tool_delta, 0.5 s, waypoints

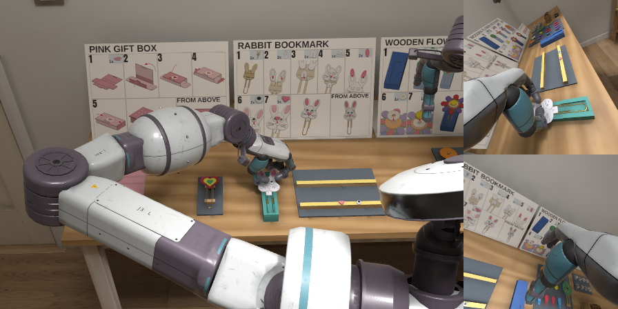R 461 757 1014, 0 100 0, 17 0 99, 119, tips 21 -14 152, 30 130 154, 6 130 155. L 97 1011 981, 0 100 0, -93 0 -38, 4, tips 24 -41 133, 26 -76 135, 9 -56 79. Base. Camera 1049, -1 68 73, 100 1 0

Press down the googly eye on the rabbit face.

R500500500 L499514504500500500499t500500500i500501500m500501513 B500500500
